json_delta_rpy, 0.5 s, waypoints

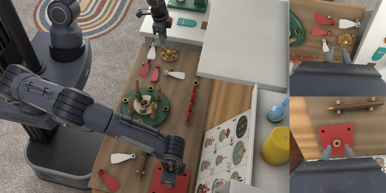R 632 -311 69, 0 0 -100, 1 100 0, 44. L 475 281 156, 14 0 -99, 0 100 0, 28. Base. Camera 672 -711 1106, -17 56 -81, 97 25 -3

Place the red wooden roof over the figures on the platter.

{"right": {"position": {"x": 1.0, "y": -1.9, "z": -38.2}, "rotation": {"roll": -0.1, "pitch": 0.4, "yaw": 0.3}}, "left": {"position": {"x": -0.3, "y": -0.7, "z": -0.2}, "rotation": {"roll": 0.1, "pitch": 0.0, "yaw": -0.2}}, "base": {"forward": -0.1, "left": 0.0, "turn_left": 0.0}}
